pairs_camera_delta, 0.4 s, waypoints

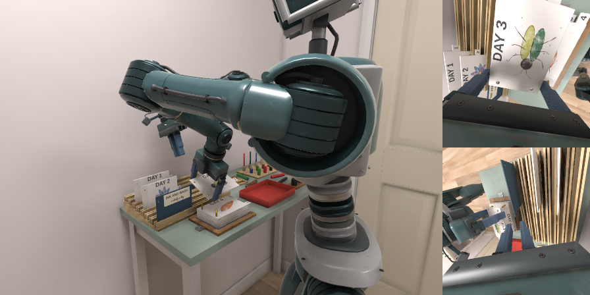R -150 19 940, 29 96 -1, -69 21 69, 17. L -57 129 874, -25 82 51, 67 53 -52, 104. Base. Camera 452, -1 -97 -23

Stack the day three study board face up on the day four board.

R: position x=-62 y=+23 z=-19 rotation rx=+14.1 ry=-3.3 rz=+15.5 | L: position x=+28 y=+21 z=-9 rotation rx=-11.2 ry=+5.5 rz=-14.2 grip=-9 | base forward=+0 left=+0 turn_left=+0.0
